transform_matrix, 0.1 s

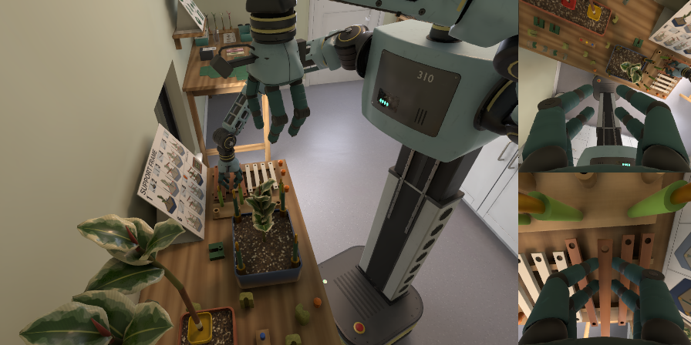R 435 -441 56, 0 -1 -100, 92 -40 0, 12, tips 18 -13 130, 19 15 131, -19 14 131, -19 -13 131. L 484 39 595, 0 0 -100, 0 -100 0, 30, tips 19 23 131, 19 -23 131, -19 -23 131, -19 23 131. Base. Camera 676 389 834, -31 -69 -65, -89 45 -6
right matrix: 0.395 0.918 0.002 0.435 0.918 -0.395 -0.005 -0.441 -0.004 0.004 -1.000 0.056; gripper: 0.012; thumb: 0.018 -0.013 0.130; index: 0.019 0.015 0.131; middle: -0.019 0.014 0.131; ring: -0.019 -0.013 0.131
left matrix: 1.000 0.000 -0.002 0.484 0.000 -1.000 0.002 0.039 -0.002 -0.002 -1.000 0.595; gripper: 0.030; thumb: 0.019 0.023 0.131; index: 0.019 -0.023 0.131; middle: -0.019 -0.023 0.131; ring: -0.019 0.023 0.131
base: 0.000 0.000 0.000

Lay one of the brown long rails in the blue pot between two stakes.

right matrix: 0.660 0.751 0.000 0.455 0.751 -0.660 -0.004 -0.440 -0.004 0.003 -1.000 0.101; gripper: 0.000; thumb: 0.018 0.005 0.120; index: 0.019 -0.016 0.113; middle: -0.019 -0.016 0.113; ring: -0.019 0.016 0.113
left matrix: 1.000 0.000 -0.001 0.484 0.000 -1.000 0.002 0.039 -0.001 -0.002 -1.000 0.595; thumb: 0.019 0.023 0.130; index: 0.019 -0.023 0.132; middle: -0.019 -0.023 0.132
